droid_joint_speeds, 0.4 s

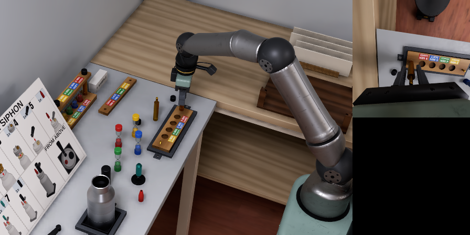R joints 1 34 -23 89 15 60 139, 578 -168 72, 0 0 -100, -22 97 0, 27. Torso joints 481. Camera 126 1301 1354, 23 -71 -67, -93 -37 8

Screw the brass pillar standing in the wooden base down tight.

[0.29, -0.05, 0.43, 0.00, -0.29, -0.03, -1.82, 0.75, 0.000]
